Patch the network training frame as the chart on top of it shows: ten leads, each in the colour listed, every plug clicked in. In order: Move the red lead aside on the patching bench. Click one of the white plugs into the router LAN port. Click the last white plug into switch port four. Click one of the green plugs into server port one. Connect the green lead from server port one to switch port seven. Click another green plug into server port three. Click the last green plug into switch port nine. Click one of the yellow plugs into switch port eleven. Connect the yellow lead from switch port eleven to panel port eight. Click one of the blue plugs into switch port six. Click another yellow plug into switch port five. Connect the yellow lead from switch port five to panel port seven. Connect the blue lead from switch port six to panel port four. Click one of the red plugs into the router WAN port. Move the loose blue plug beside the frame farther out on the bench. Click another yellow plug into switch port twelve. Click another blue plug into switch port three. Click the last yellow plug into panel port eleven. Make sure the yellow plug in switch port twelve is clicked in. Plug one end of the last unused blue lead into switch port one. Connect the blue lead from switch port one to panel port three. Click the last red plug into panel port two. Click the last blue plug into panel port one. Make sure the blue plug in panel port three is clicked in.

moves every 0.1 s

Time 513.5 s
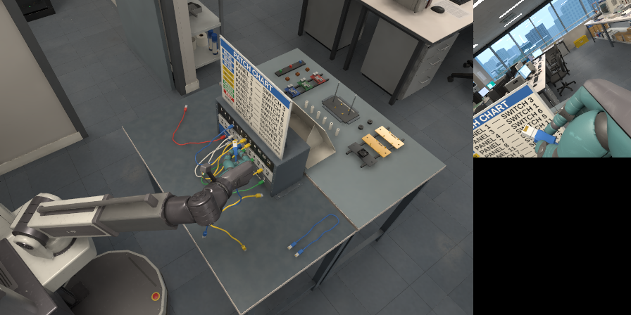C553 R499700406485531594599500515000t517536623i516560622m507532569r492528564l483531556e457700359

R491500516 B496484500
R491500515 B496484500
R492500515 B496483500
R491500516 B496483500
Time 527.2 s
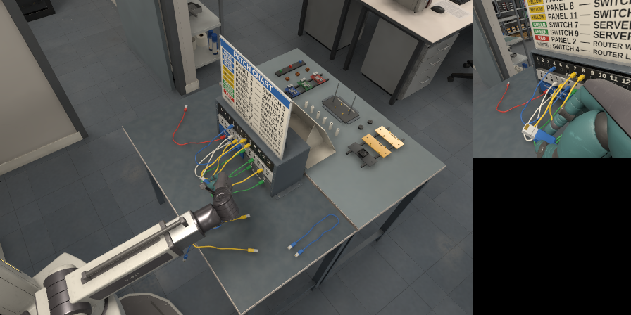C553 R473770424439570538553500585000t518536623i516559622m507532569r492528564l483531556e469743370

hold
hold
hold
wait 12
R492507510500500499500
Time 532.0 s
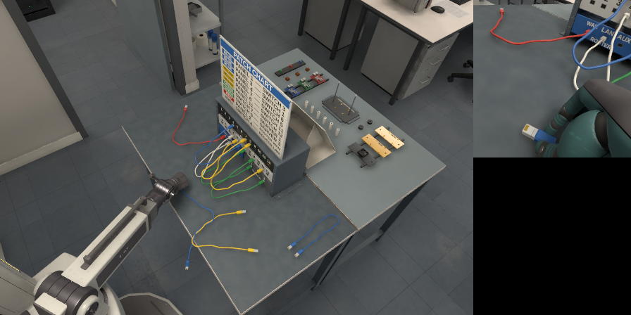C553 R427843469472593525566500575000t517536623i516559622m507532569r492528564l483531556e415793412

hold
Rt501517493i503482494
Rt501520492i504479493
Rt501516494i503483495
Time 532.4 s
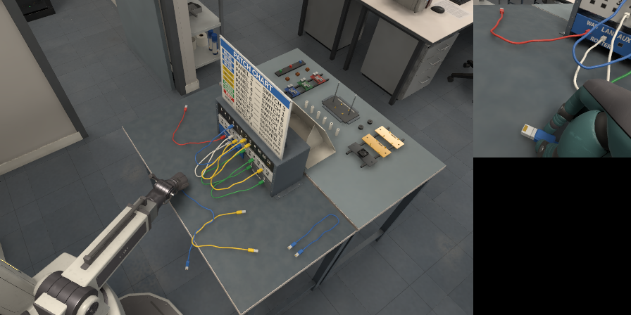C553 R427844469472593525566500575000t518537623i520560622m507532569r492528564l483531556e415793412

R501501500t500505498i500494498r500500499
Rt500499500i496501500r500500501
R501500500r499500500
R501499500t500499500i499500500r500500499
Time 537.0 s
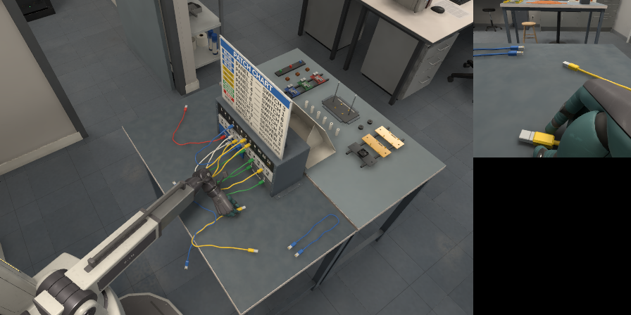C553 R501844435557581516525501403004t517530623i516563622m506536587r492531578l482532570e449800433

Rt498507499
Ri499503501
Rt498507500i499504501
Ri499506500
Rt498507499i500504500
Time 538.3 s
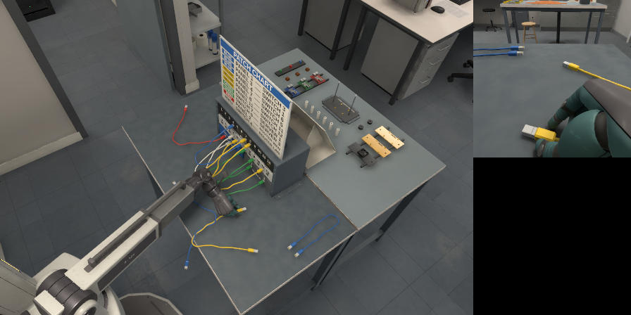C553 R501844435557581516525501403001t518538623i515572623m506536587r492531578l482532570e449800434

Rt499520490i502481496m500498496r500499496l501499497
Rt502527485i504472492m500498496l502499496
Rt502525486i504472491m500498496r500499496l502499496
Rm500498496r500499496l502500496
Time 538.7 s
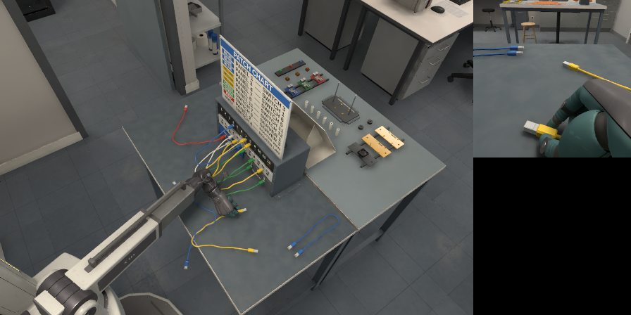C553 R502844435557581515525500403000t517544620i516567622m506536585r492530575l483531567e449801433

R501502500t501517491i502481495m500498496r500499496l501499496
R501503500t500509496i501491498m500498496r500499496l501499496
R501499500t500511495i501490498m500498496r500499496l501499496
R501493500t500514494i501486497m501498496r500499496
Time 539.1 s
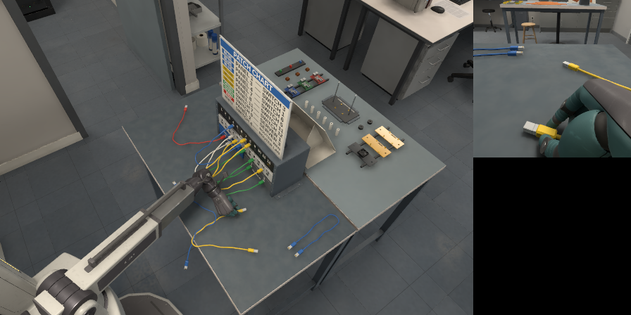C553 R502845435557581515525500403000t517543620i516567622m506535583r492529571l484530562e449801434

R501486500t500512495i501488498m501499496r500499496l500500498
R501482500t500509496i501490498m500499496r500499496
R501484500m500499496r500500496l500501499
R501487500t500510496m500499496l500501499
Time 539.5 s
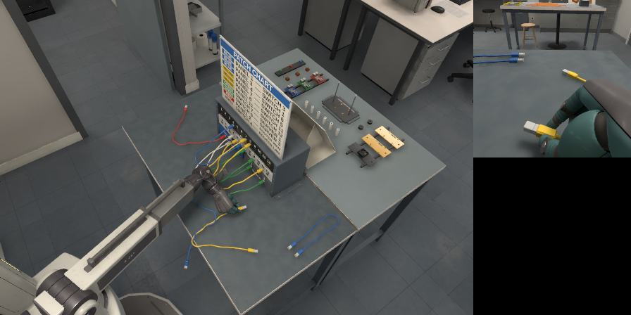C553 R502838435557581515525500403000t517543620i516567622m506534579r492528567l483530558e449795433

R501493500m500499496r500500497l500501499
hold
Rm500499496r499501497
Rm501499496
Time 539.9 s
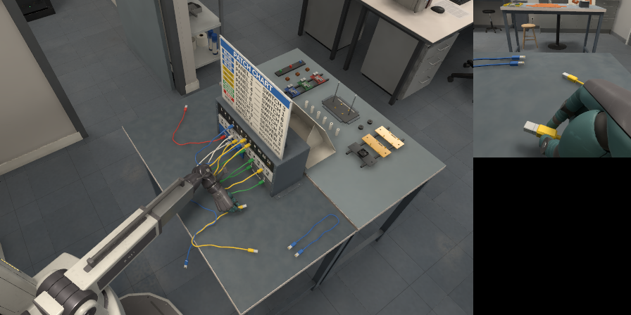C553 R502836435557581515525500403000t517543620i516568622m506534576r492528564l483531557e449793433

hold
Rt501510496m500499496
hold
hold
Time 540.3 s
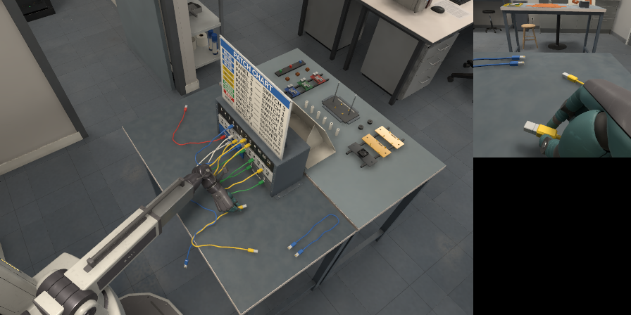C553 R502836435557581515525500403000t517544620i516568622m507533571r492529564l483531556e449793433

R507485506499496502500
R514470514498491503500
R521462522498488503500m500500499r500500499
R526460528497487503500t502511495i501488497
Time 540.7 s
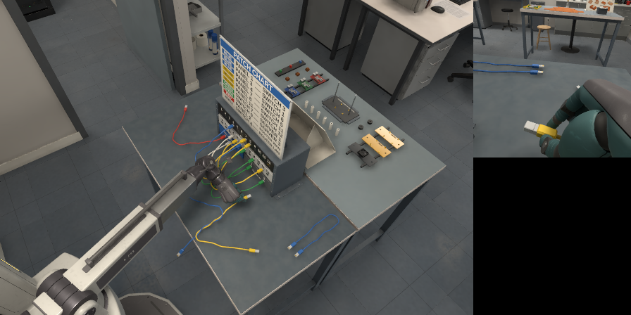C553 R507825441552583519536499407000t516544620i516568622m507533571r492529564l483531556e453784436

R528460532496487503500
R528464532496487503500t503514494i502484497
R529484528498491502500t503517492i503481496
R527504521499496500500t503519490i503478494
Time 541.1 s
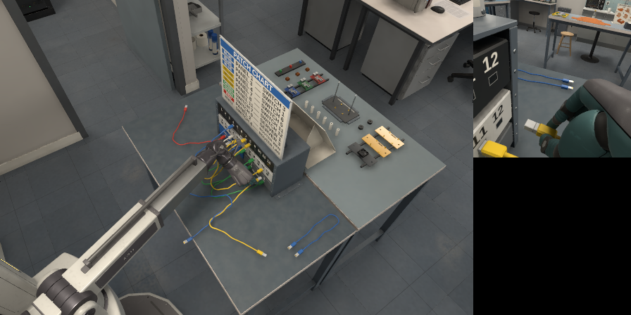C553 R520812455544587523552496414000t517544620i516568623m507533571r492529564l483531556e464771445

R517508512500498499500t503522488i503475492
R506503504t504524486i504472491
Rt502517491i503481495l501500500
Rt501509496i502490498m500499499r500500498
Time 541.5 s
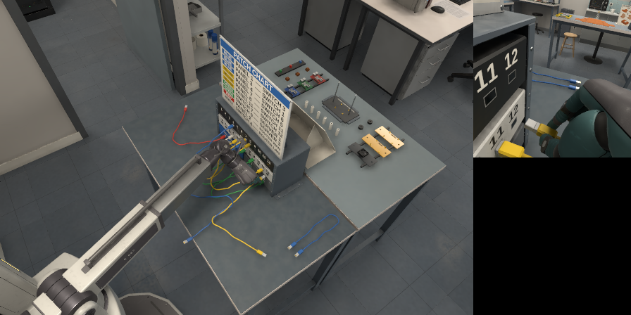C553 R523814457545586523553496415000t517544620i515567622m507533571r492529564l483531556e468773448

hold
Rm500500499
Rt501509496
hold
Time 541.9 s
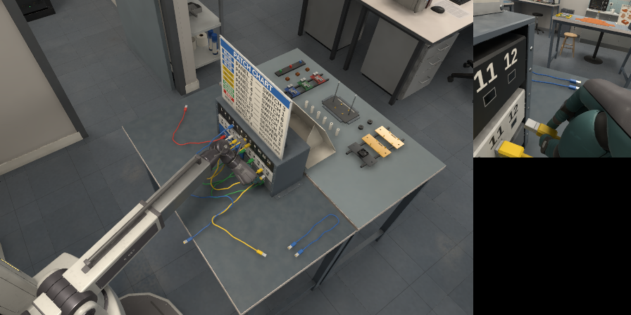C553 R523814457545586523553496415000t517544620i516568623m507533570r492529563l483531556e467773448

R502501500500499500500
R504502503499495500500
R506502505498492500500
R505501503
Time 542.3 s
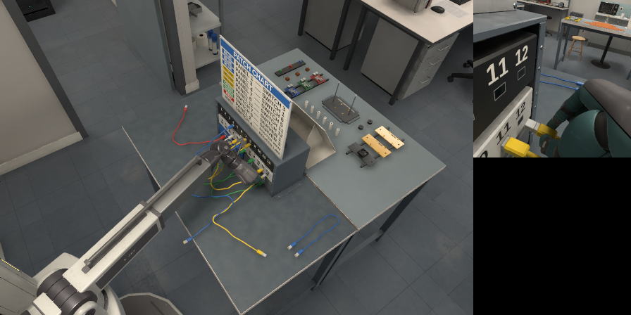C553 R524814459543587525559494419000t517544621i516568623m507533570r492529563l483531556e468774447

hold
hold
hold
hold
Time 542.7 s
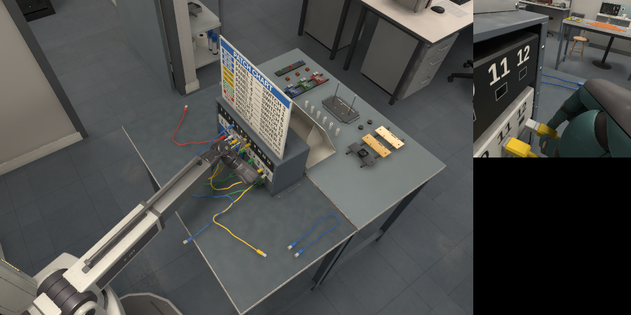C553 R524814459543587525559494419000t517544621i516568623m507533570r492529563l483531556e468774447

R501500500
R503500502499503502500
R505500503499506505500
R505500503t502511495i501487497
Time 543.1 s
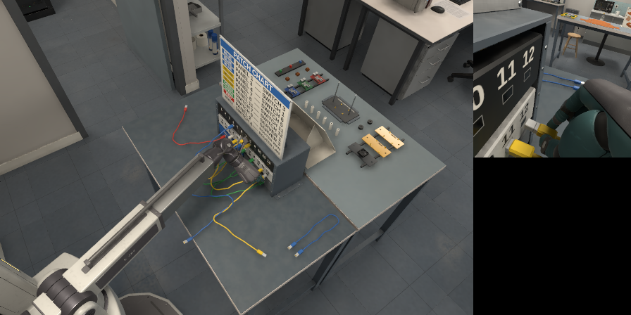C553 R525814459541588523556495417000t517544621i516568623m507533570r492529563l483531556e470773450

R504500502t503514494i502484496l500500501
R502501502t503512495i502487497
R501502501t502509496i502490498
R502502499i501490498l501500501
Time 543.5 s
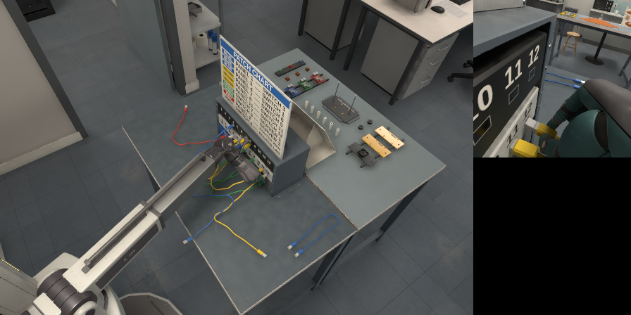C553 R526815460541589522555496417000t517543621i516568622m507533570r492529563l483531556e472773451

R504501498
R503499499
R502497500t502512495i502488498
R501496502t503515494i502485497
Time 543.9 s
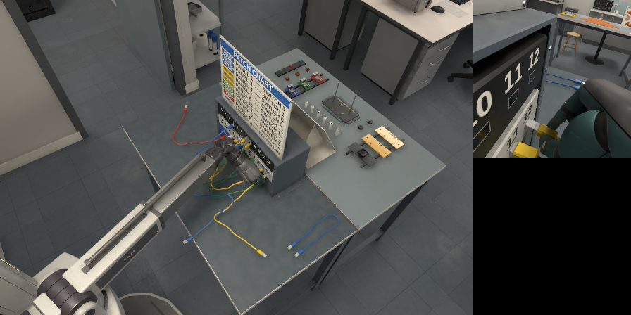C553 R526814460541589522555496417000t517544621i515568623m507533570r492529563l483531556e472773451

R500497503t503517492i503482496
R500500502t503515493i502483496
R502503501t503516492i503481495
R503503499t503519490i503478494
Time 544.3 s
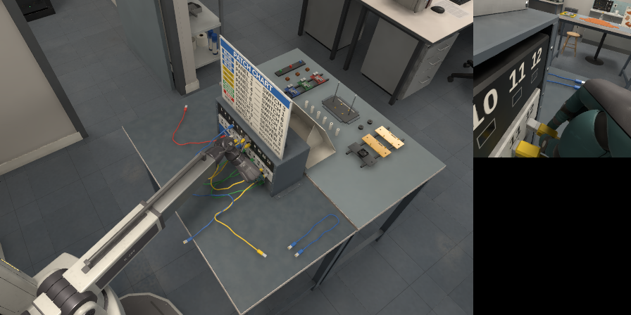C553 R526815461541589522555496416000t517544621i515567622m507533570r492529563l483531556e472773451

R504501498t503522488i504475492
R503499500t504525486i505473491
R502498501
hold
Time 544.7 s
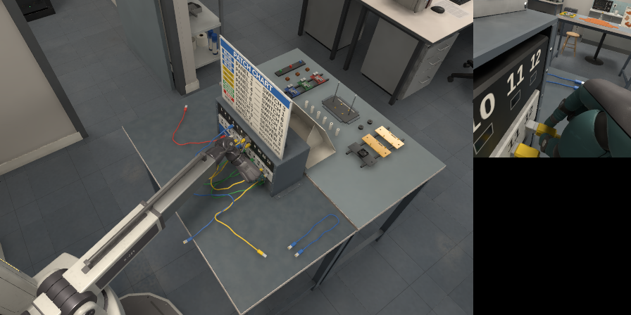C553 R526814460541589522555496416000t517545621i520567623m507533570r492529563l483531556e473773451

R502499502500500500500i500471490
hold
hold
Rt504522487i497470489
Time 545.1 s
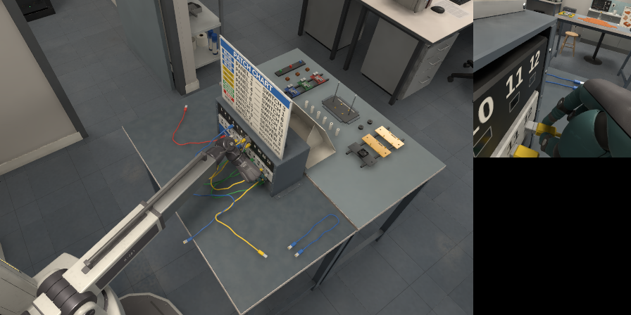C553 R527814460541589522554496416000t518546620i523568623m507533570r492529563l483531556e473773451

hold
R501500503501499499500t506529481i500462483r499500499
R501499502504498498500t508534476i505459481
R501499502509498493500t508534475
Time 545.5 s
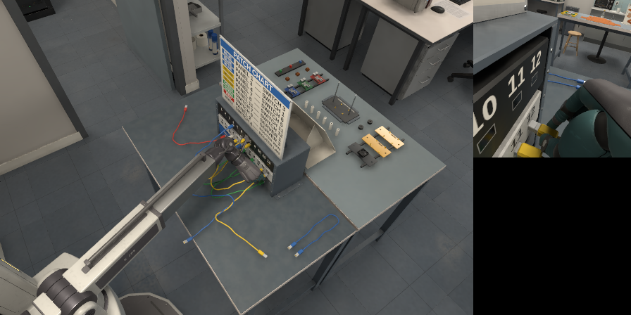C553 R527814461543587526555498417000t517545621i515567622m507533570r492529563l483531556e472773451

R500501500516499481500t508535475
R500504500521499471500
R500505501522499468500
R501504502521500472500
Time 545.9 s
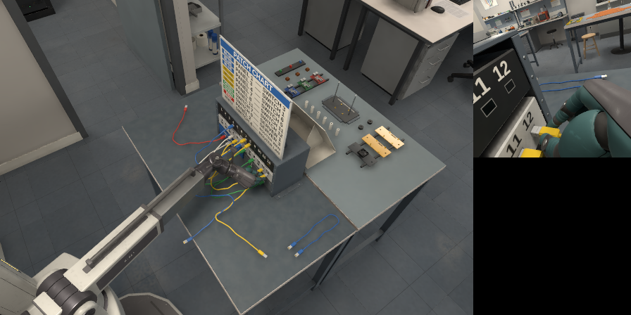C553 R527814461568558545555500417000t517545620i515567622m507533570r492529563l483531556e461786441

R503503503513500484500t505536474i508458481
R505500504506501495500
R505498506504501500500
R505498507504501502500
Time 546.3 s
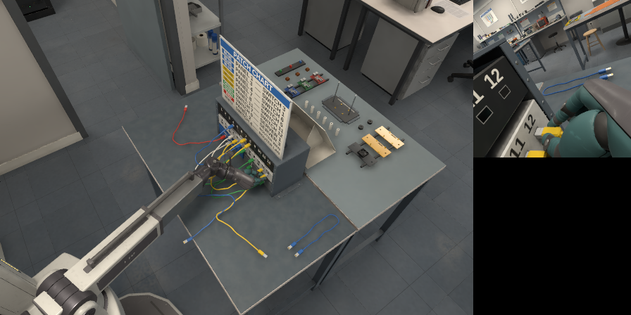C553 R527814462576542550553504415000t514547620i515569623m507533570r492529563l483531556e458792440

R504500509504501502500
R505501510504501502500
R506502508503500501500
R508502507503500501500
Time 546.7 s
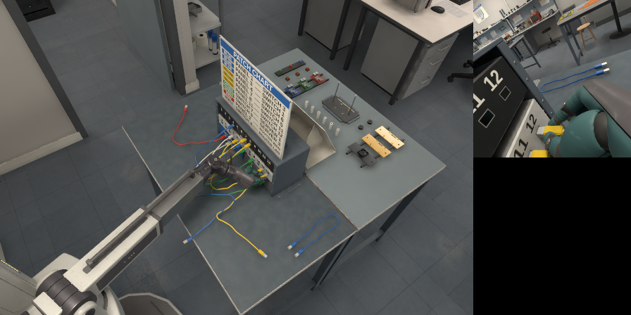C553 R528814463576542549550510414000t513549618i515571623m506533570r492529564l483531556e459791442

R509501505
R510500505502499501500
R509500508
R507500510
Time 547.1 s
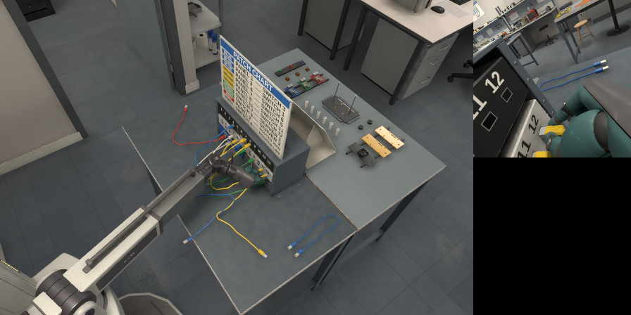C553 R528813463576543549549512414000t512550618i515572623m506533570r492529564l483531556e460789442

R506502511
R506503511
R506502508
R507502505
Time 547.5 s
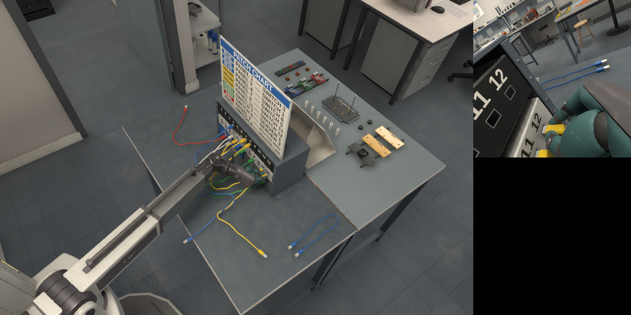C553 R529813464576543549549512414000t513551617i514573623m506533571r492529564l483531556e461790443

hold
hold
hold
hold
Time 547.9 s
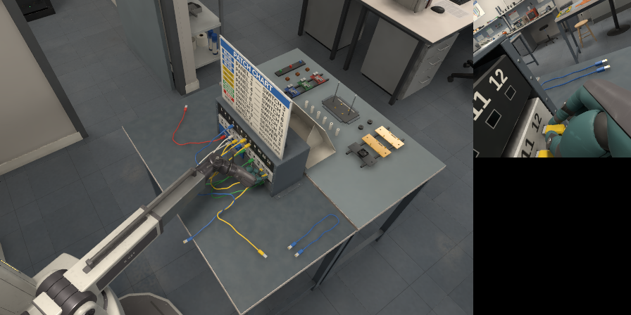C553 R529813464576543550550512414000t513551617i514573623m506533571r492529564l483531556e461790443

hold
R504502507
R504502508
R506503507
R507503505
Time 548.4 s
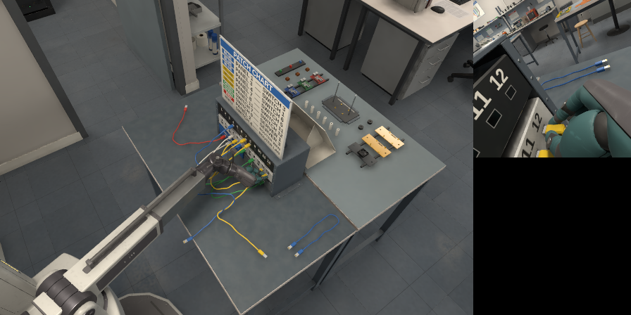C553 R529813464576543549550512414000t513551617i515573623m506533571r492529564l483531556e461790443

R508503503
R509502502
R507501504
R506500507
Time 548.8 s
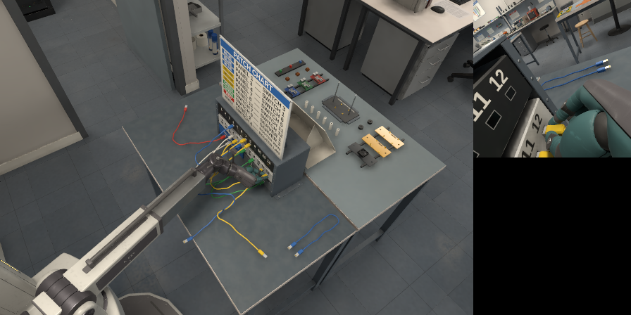C553 R529813464576543550550512414000t512551617i515573623m506533571r492529564l483531556e462789443

R504501508
R504502509
R505502507
R506502505
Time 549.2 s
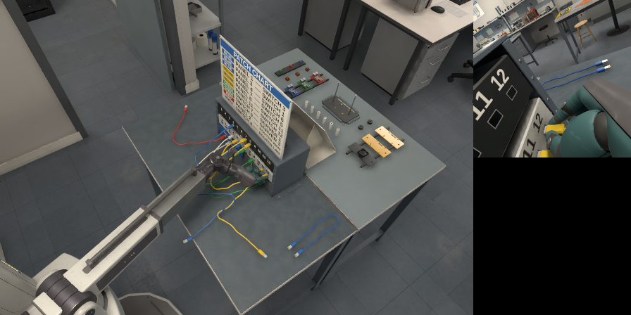C553 R529813464576543549549512414000t512551617i514573623m506533571r492529564l483531556e461789444

R507502505
hold
R506502505
hold
hold
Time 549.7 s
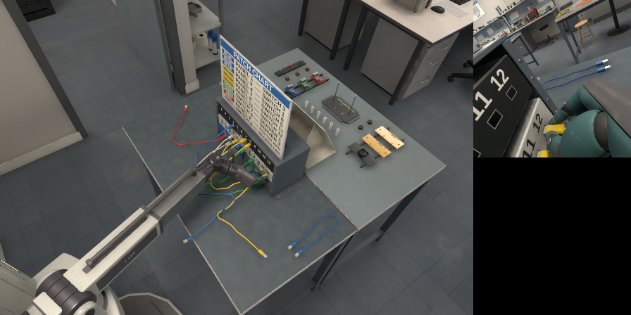C553 R529813464576543549550512414000t512551617i514573623m506533571r492529564l483531556e462789443

R504503502496496496500
R503503499491493493500
R501503497493495495500
R500502497
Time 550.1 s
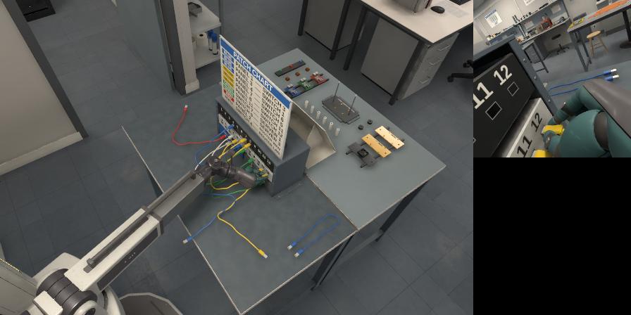C553 R529814463575543550555501416000t515550618i515572623m506533571r492529564l483531556e460792441

R500502498
hold
hold
R500500498t506531477i508454480r500500499l500500501
Rt504521486i506462487m500500502r500500503l500500502
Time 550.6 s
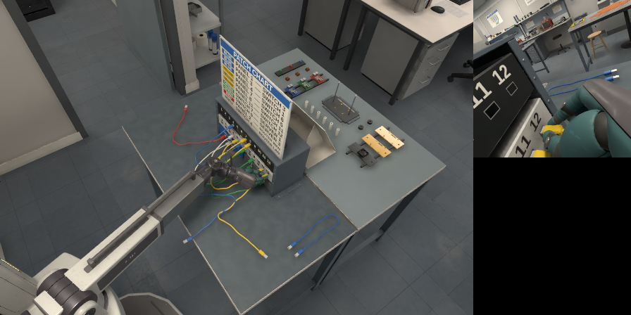C553 R529814463575543550555501417000t515549618i515571623m507533571r492529564l482531556e460792440

R499500498t501498499i502481497m500500508r500501509l500501509
R499499498t500481503i500495500m500502513r500501508l500501512
R497498498t500479503i500497500m500502509r500501506l500501507
R494496498t499479503m500501504r500501505l500501504
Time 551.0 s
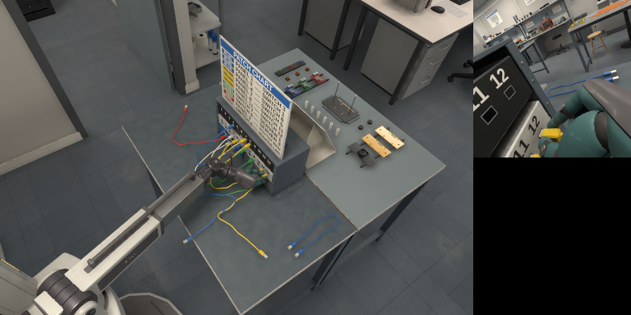C553 R529813462575542550555501417000t517538620i515569623m507534581r492530573l482531565e459792440

R488491491499498500500t497482502m500501503l500501505
R482487483498493501500t496484502i500497500m500501503r499501503l500502506
R482494470493482504500t497488501i500499500r499501502
R486503459488471507500t500502500m500501504l500501502
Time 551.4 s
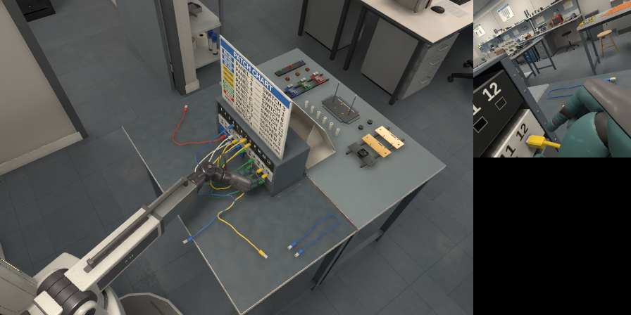C553 R522810455567547557566498425017t514519622i515567623m507535584r491531578l482532570e453787426

R488508457487467509500t501507500
R488509460487468509500t501508500
R490508465488471507500
R493507468489473504500
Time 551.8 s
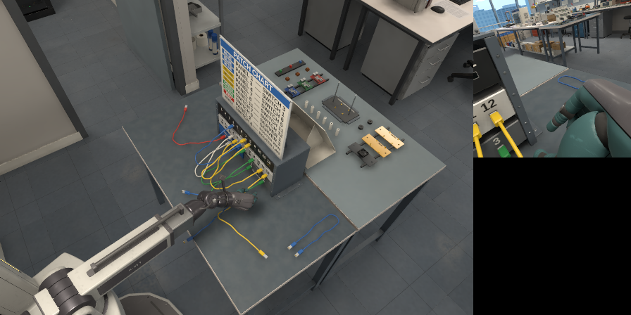C553 R515815438530566569593496463010t515527622i515567623m507536587r491531579l482533571e455783395

R494508469490474503500
R493509469492473502500
R492510469494473500500
R492511469495472499500
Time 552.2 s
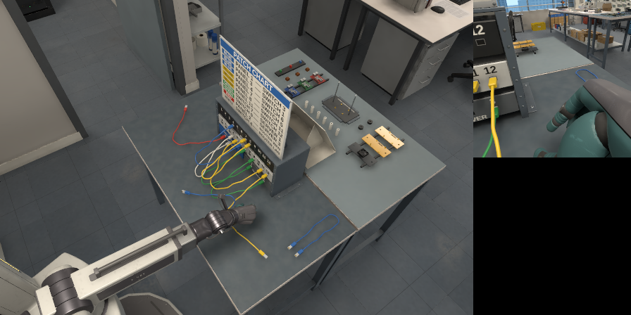C553 R511819424503575566600495502009t516527622i515567623m507536587r491531579l482533571e461782375

R491513466495468498500
R490514463496463498500
R490513461497460498500
R491513460497460499500
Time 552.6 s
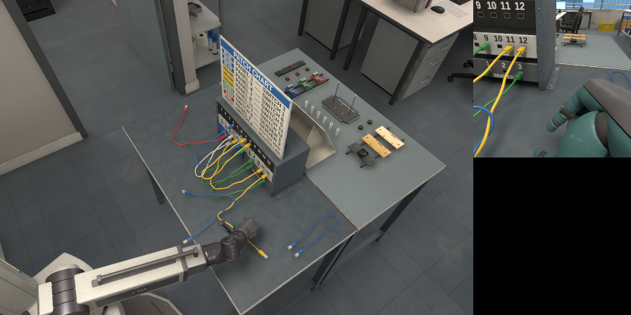C553 R505825408474580555586493551009t516527622i515567623m507536587r491531579l482533571e473785356

R491514460496460501500
R491514462495460501500
R492512467495464501500
R493509473496470501500
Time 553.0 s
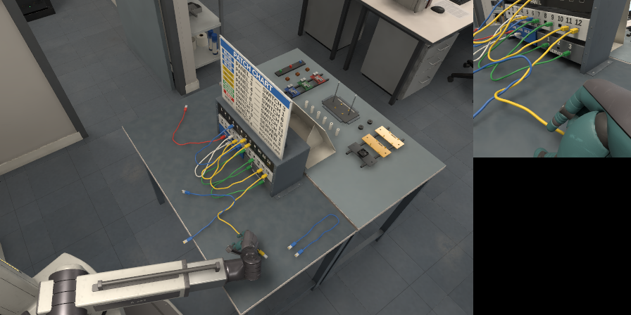C553 R500831390451583527545497589009t516527622i515567623m507536587r491531579l482533571e490789346

R496505483497481501500
hold
hold
hold
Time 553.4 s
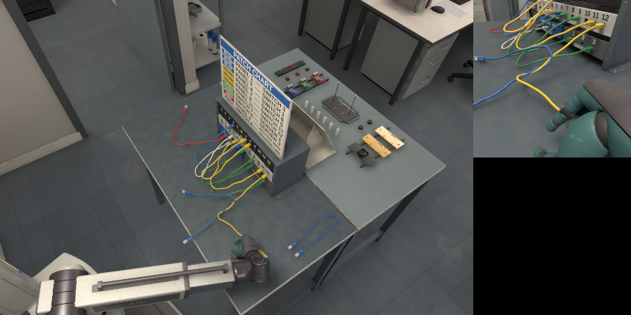C553 R499832385447583517530499595009t516527622i515567623m507536587r491531579l482533571e495789345

B501502500
B502509500
B505520500
B508531500
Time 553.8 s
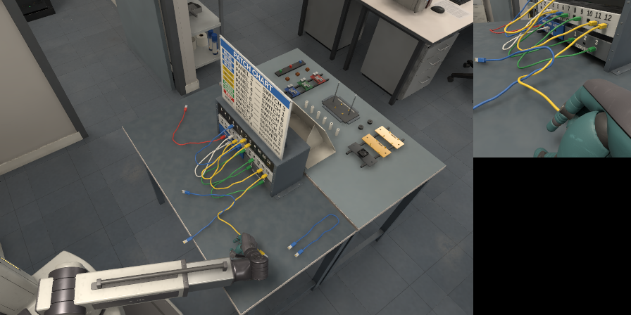C553 R497832389447583517530500595009t516527622i515567623m507536587r491531579l482533571e493789349

B510541500
B512549500
B514555500
B515560500
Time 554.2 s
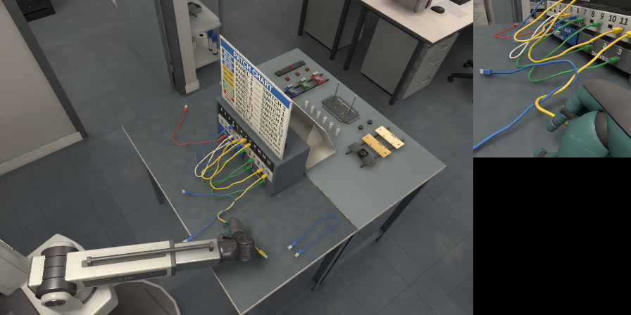C553 R484832407447583517530500595009t516527622i515567623m507536587r491531579l482533571e481789367

B516563500
B516563500
B515560500
B514556500
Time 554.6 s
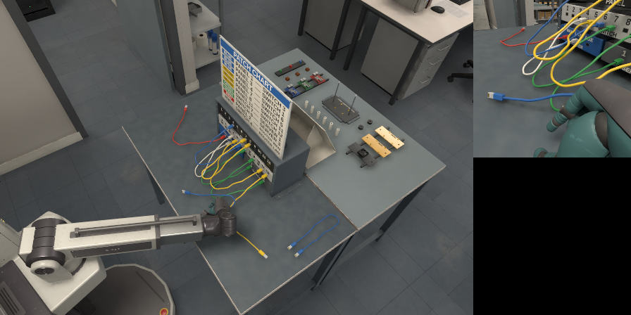C553 R468832430447583517530500595009t516527622i515567623m507536587r491531579l482533571e466789390

B513551499
B511543499
B508533500
B505522500
